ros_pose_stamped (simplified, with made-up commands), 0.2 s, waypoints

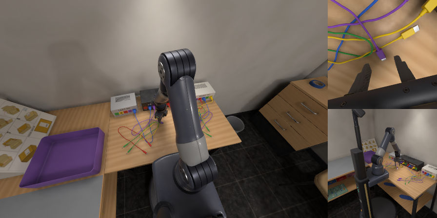R 453 67 61, -1 -2 -100, 82 -57 0, 50. Base. Head -12 53. Camera 14 139 770, 59 -12 -80, -20 -98 0
pose: {position: {x: 0.4531, y: 0.0667, z: 0.0613}, orientation: {x: 0.887, y: 0.461, z: -0.008, w: 0.007}}
gripper: {position: 0.0497}
base: {forward: 0.0000, left: 0.0000, turn_left: 0.000}
head: {pan: -0.203, tilt: 0.919}

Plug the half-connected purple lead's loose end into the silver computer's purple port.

pose: {position: {x: 0.4541, y: 0.0684, z: 0.0518}, orientation: {x: 0.888, y: 0.460, z: -0.007, w: 0.007}}
base: {forward: 0.0000, left: -0.0001, turn_left: -0.001}
